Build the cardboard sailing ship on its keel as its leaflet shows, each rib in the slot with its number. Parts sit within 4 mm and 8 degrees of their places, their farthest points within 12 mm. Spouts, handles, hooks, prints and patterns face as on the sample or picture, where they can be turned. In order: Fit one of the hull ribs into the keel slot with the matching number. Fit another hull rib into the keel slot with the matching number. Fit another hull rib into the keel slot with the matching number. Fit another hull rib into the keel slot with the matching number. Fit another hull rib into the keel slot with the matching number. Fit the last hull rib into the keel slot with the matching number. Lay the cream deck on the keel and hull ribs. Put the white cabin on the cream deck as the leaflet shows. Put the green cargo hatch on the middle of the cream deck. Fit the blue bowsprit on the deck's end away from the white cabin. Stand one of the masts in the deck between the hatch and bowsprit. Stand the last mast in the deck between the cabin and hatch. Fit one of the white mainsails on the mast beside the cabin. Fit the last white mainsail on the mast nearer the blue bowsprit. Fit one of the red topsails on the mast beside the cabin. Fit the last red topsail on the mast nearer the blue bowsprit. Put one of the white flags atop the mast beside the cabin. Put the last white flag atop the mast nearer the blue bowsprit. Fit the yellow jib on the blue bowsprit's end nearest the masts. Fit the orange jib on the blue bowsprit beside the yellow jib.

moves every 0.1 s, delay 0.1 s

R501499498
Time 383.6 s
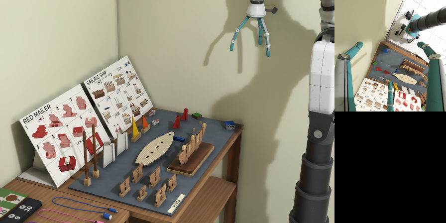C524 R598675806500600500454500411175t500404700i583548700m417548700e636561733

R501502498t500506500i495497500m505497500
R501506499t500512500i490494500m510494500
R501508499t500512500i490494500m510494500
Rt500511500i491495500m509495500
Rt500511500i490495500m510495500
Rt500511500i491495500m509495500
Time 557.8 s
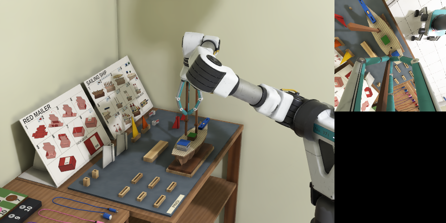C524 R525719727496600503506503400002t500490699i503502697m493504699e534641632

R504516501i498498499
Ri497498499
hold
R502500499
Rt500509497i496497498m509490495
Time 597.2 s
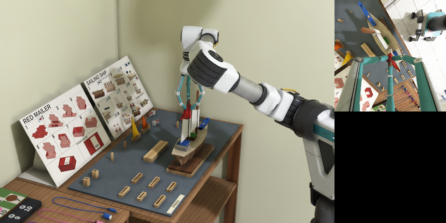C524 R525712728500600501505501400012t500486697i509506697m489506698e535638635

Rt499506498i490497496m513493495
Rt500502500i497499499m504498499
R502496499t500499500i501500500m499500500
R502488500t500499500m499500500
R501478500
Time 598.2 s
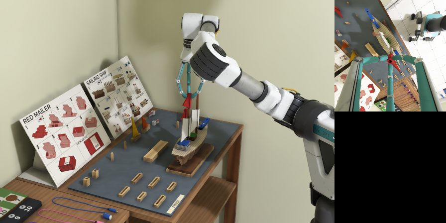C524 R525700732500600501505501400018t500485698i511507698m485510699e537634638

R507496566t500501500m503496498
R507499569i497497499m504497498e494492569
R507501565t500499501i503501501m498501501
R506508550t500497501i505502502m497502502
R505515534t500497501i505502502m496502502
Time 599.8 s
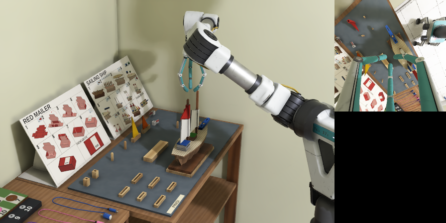C524 R528707764500600501505501400024t500481699i516509699m484510699e533631672

B479455500
B476449501
B476450501
B478456500
B483467500
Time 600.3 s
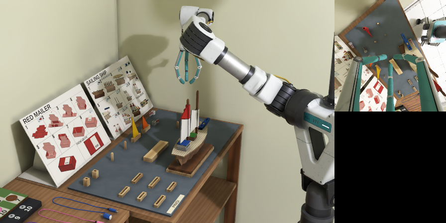C524 R524708792500600500505500400024t500481699i516509699m484510699e529632699

R506493492 B489480500
hold
hold
hold
hold
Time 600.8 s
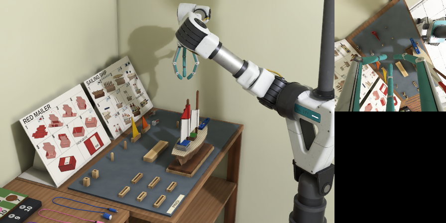C524 R523707802500600501505501400024t500481699i516509699m484510699e529631706

hold
hold
hold
hold
hold
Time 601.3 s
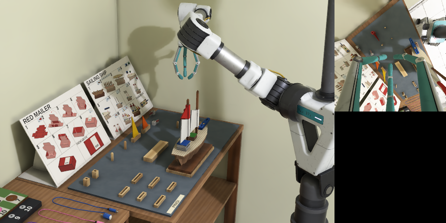C524 R523707802500600501505501400024t500481699i516509699m484510699e528632708

hold
R503506506t500497500i503502500m497501500
R503515516
R504528529m498501500
R505537539
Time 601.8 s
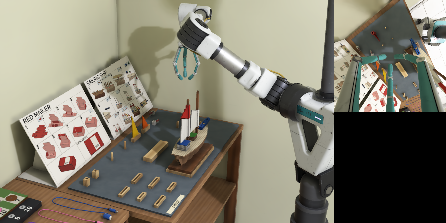C524 R524709804500600501505501400029t500479699i518510699m481510699e528632710

R507544545
R507547547500499500500
R507548548
R507548547
R506550545
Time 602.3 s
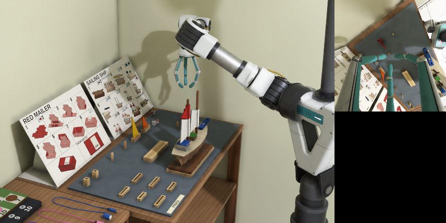C524 R526726821500600500505500400031t500478699i519511699m481511699e527639729

R506552541
R505555531
R504555520
R503547510
R502534503
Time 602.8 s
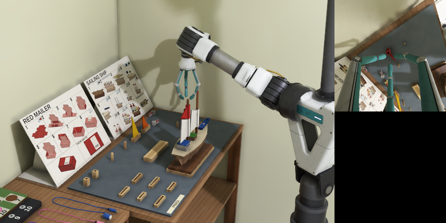C524 R527748836500600500506500400031t500478699i519511699m481511699e528650746

R502519500
hold
R502502499
hold
hold
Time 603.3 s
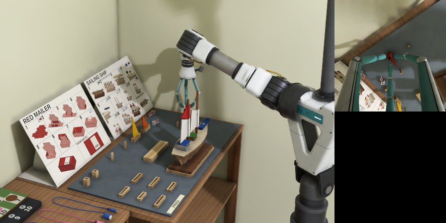C524 R527758837500600500506500400031t500478699i519511699m481511699e528653749

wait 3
R501498500
hold
hold
R501499500
hold
hold
R499506500
R498512501499499500500
R498518501
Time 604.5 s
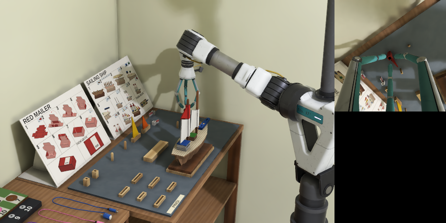C524 R527759838500600500506500400031t500478699i519511699m481511699e528653749

R499519501t500503500i499499500m502499500
R500516500t500503499i497498499m504498499
R501511499t500508498i490494497m510494497
R502506499t500501500i500500501m501500500
Rt500505499i495497499m505497499
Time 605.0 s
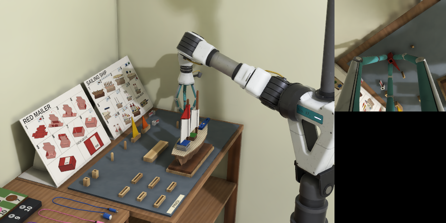C524 R526766838500600499507499400017t500484698i513507697m488507698e529656752

Rt500497502i504502502m496503502
Rt500500501i500500501m500500501
Rt500497501i498499501m498501501
Rt500499500
Rt500501500i499500500
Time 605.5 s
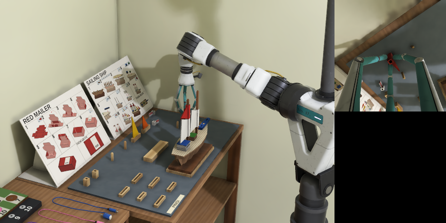C524 R526766838500600500507500400020t500482700i513507699m486508699e529656752

Rt500507498i495497498m507496498
Rt500502500i498499500m502499500
Rt500504500i501500500m499500500
Rt500504499i494497498m505496498
Rt500510497i487492495m514492495
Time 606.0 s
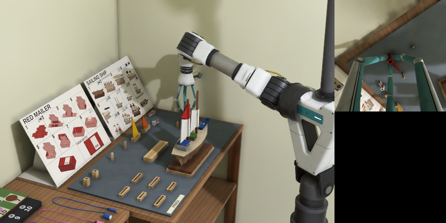C524 R526766838500600500507500400016t500486699i511507699m486508699e529656752

Rt500513495i482489492m519489492
R501497499
R501488500i483491493
R500476500i483492493m517489493
R500457499
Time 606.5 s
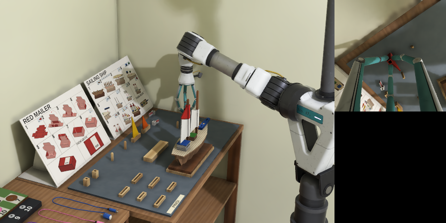C524 R526765838500600499506499400011t500488698i510505698m489508699e529656752

R501442498
R502432491
R504430482
R505434469
R506439459
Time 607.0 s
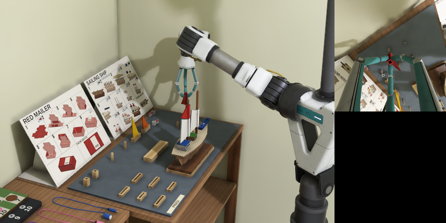C524 R526741835500600500507500400011t500488698i509505698m489508699e528649745

R506443452
R506445449i483493493m516488493
R507446448
R507446447499500500500
R507446447
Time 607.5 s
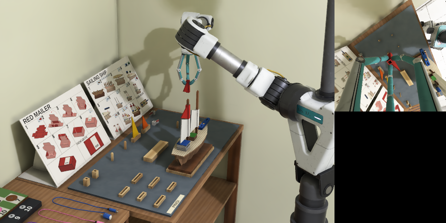C524 R528719816500600500507500400011t500488698i509505698m488507699e527637725

R506446448
R506447448e510482457
R506447447
R507450445
R508456441
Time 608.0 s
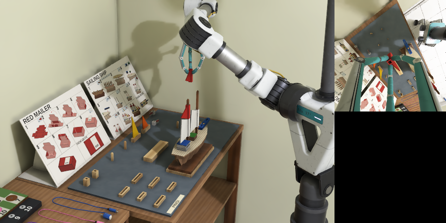C524 R530697794500600500507500400011t500488698i509505698m488507699e530629703

R508469436498500500500
R508481431
R508491430
R508496432
R507498443
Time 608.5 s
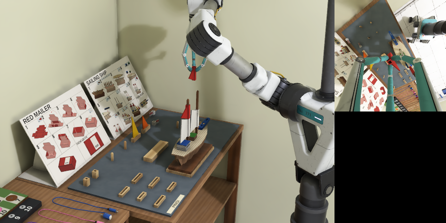C524 R532687768499600499507499400011t500488698i509505698m488507699e536627679

R505499458i484494494
R504499476
hold
hold
hold
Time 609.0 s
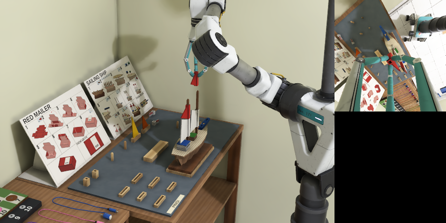C524 R533687754500600499507499400011t500488698i509505698m488507699e539631664

hold
R503499496500501501500
R506499493500501502500
R507499490500502503500
R508499490
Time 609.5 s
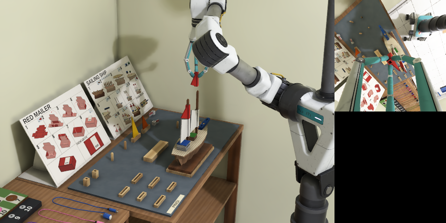C524 R534687753498600498506498400011t500488698i509505698m488507699e540631664

R506503492500502502500
R505506494
R504508496
R503507498
R502506499
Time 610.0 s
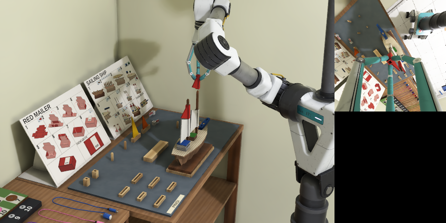C524 R535690750496600498504499400011t500488698i509505698m488507699e541632660

R502505500
R502506500
R502507500e498501502
R502508499
R502510499t499511496i484494494m517488492
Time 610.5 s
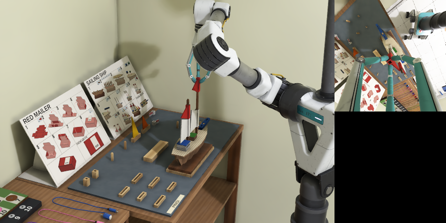C524 R535693750496600498504498400011t500488698i509505698m488507699e540633660

R502514500
R502521500
R502530500
R502537501
R502536501
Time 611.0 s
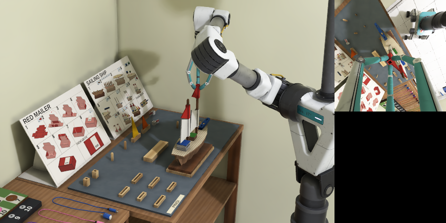C524 R535701750496600498504498400011t500488698i508506698m488507699e539636659

R502530501
R502521500
R502514500
R502508499
hold
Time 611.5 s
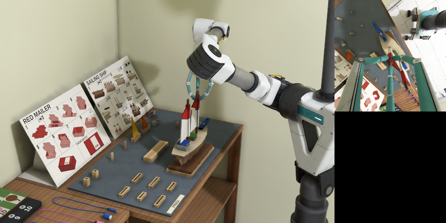C524 R535712750496600498504498400011t500488698i508506698m488507699e536641659

Rt499510497i485495495m518488492
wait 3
R502498500t499508497i489496496m514491494
Rt500503499i496499499m505497498
Rt500499500i501500500m499500500
Rt500499500i501501500m499500500
Rt500498500i501501500m499501500
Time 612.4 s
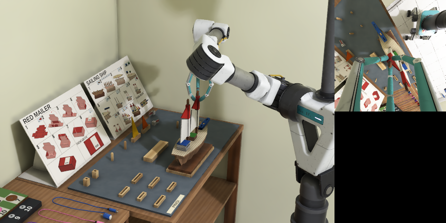C524 R535712750496600498504499400014t500487698i509506699m487508699e535641659

Rt500498500i502501500m499501500
Rt500498500i502501500m498501500
hold
R501497500t500499500i503502500m499500500
R501488500t500498500i503502500
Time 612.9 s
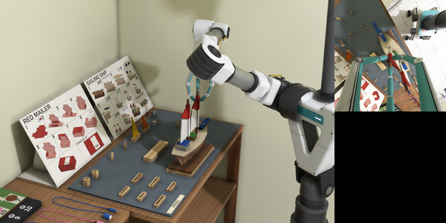C524 R535712750496600498504499400020t500484699i512508699m484509699e535641659

R501477500t500496500i505502500m498501500
R499462503t500496501
R496454509500497500500i503501501
R487462523500493500500e501476528
R479479537500488500500
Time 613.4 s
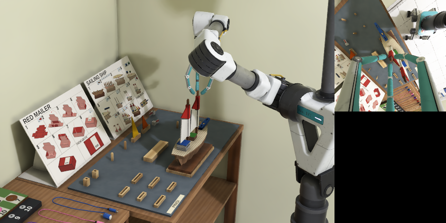C524 R534703751496600499505499400028t500479699i518510699m482510699e537637661

R471503547500485500500
R468521551500483500500
R469536549501484500500
R471544546501484500500
R473549544501485500500
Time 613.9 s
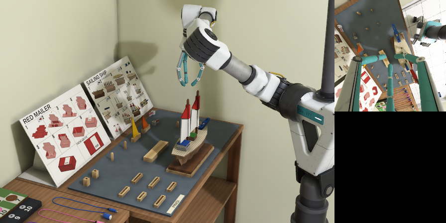C524 R524703769498600498524498403029t500479700i518511700m482510699e532632678

R473550543501485501500
R473551543501486501500
R473551543502486501500
R473551543502486501500
R473551543502486501500
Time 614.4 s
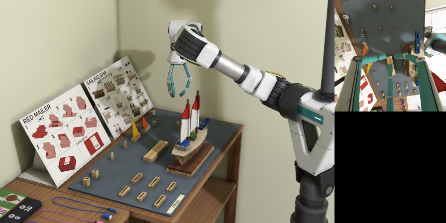C524 R512724787499600498544498410029t500479700i518511700m482510699e524639697

R474551543501486501500
R474551543501486500500
R473551543501485500500
R473551543501485501500
R473551543501485501500
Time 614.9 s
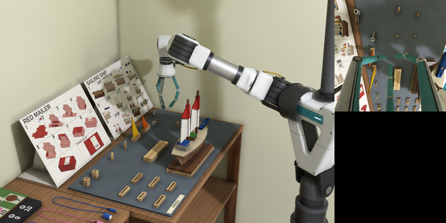C524 R501745805500600498561498421029t500479700i518511700m482510699e519649718

R475549542501486501500
R478542537502488501500
R483533529502491501500
R490519517501494501500
R496508508
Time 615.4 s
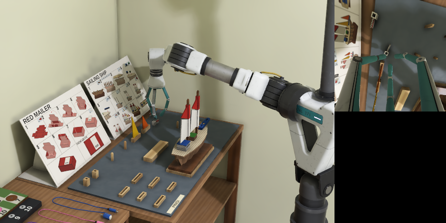C524 R490765822501600499575499433029t500479700i518511700m482510699e519663737

hold
hold
hold
hold
R500505498501499501500
R499512498
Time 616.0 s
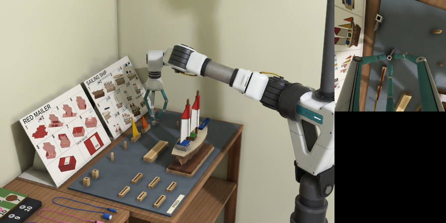C524 R489767824500600500576500435029t500479700i518511700m482510699e520665740

R499517498501498500500
R500517500t500503500i497498500m502499500
R501514499t500504499i495497498m504498499
R502510500t500508497i490494496m509495497
R502506499t500504500i497498500m503499500
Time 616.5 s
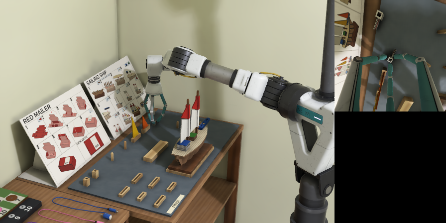C524 R488773824500600501578500437024t500482699i516509699m484509699e520668741

Ri503502501m497502501
Rt500501502i504503502
Rt500499500i499500500m500500501
Rt500504498i492496498m507496498
Rt500502500i499499500m501500500
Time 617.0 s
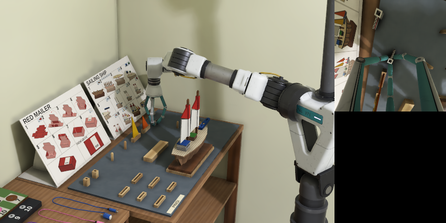C524 R488775824500600501578500437020t500486699i515509699m484509699e520669741

Rt500502501m499500501
Rt500501500i496498499m504498499
Rt500507497i489494496m511493496
R502497499t500508497i487493496m513493496
R502489499
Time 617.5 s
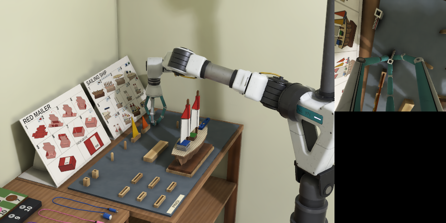C524 R488775824500600501578500437013t500489699i512506699m487507699e520669741

R502477498500502501500t500505498i491495497m509496497
R504460492500507500500
R507446485500512500500
R509438477500519500500
R512436471500525500500
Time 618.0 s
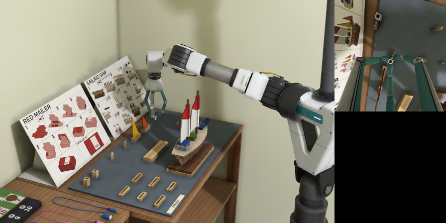C524 R489765822500600501574501432012t500489698i512506699m488506699e519664737

R514436467499529500500
R515436465499531500500t500506498i489495496m510495496
R515437465499531499500t500508498i487494495m511494496
R515437465499531499500i486493495m513493496
R515437465499531499500
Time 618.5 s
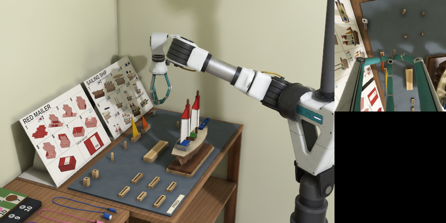C524 R493740809499600501543501410012t500489698i512506699m488506699e519652720

R515437465499531499500t500508497m513494495
R515437465499531499500
R515438465499532499500
R516439464499532500500
R516442463499533500500
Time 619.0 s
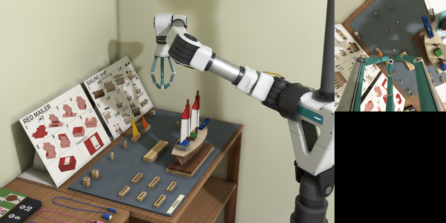C524 R499715795500600500500500400012t500490698i512506699m488506699e521644704

R516453461499534500500
R517467461499535499500e506495472
R517482460499536499500e508494469
R517492460499536499500t500504499i490495496m508496497e507499467
R517497459499537500500e505505466
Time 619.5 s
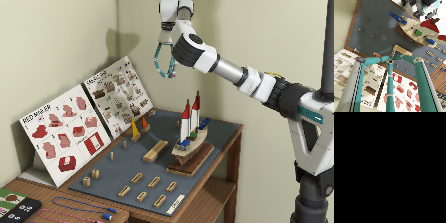C524 R504698780500600499453500412012t500490698i512506699m488506699e524641690

R517499459499537500500e508503466
R517499459499537500500m509496497e511500466
R518499460499536499500e515496466
R518498460499536499500e512503466
R517499460499537499500e514503466
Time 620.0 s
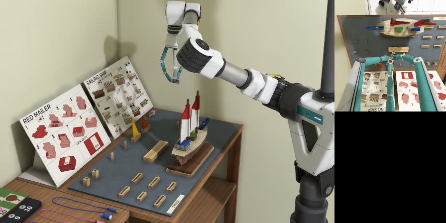C524 R511697763499600499416499446012t500489699i512506699m488506699e528641674

R517499460499537500500e515504466
R517499459499537500500e514508466
R518499459499537500500e518505466
R517499459499536499500e517508467
R517499460499536499500e515514468
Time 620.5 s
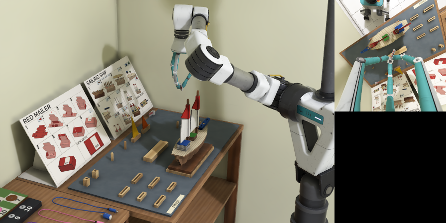C524 R517697746499600498400498495012t500489699i512506699m488506699e535642658

R516499462499534499500e510521471
R514499468499529500500e507522475
R511499476499522500500e503518484
R507499486500514500500e501512491
hold
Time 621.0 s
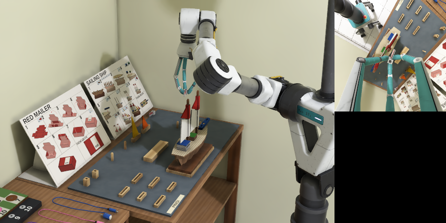C524 R522697732498600498408499539012t500489699i512506699m488506699e541649646

hold
R502499499
R502499499499500500500
hold
hold
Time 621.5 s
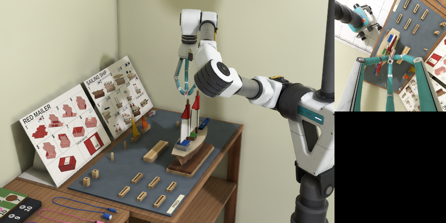C524 R523697730498600499410499544012t500489699i512506699m488506699e541650644

R503498497500503500500
R504498494501506500500
R505498492501508501500
R505499491501509501500
R505502493501508501500
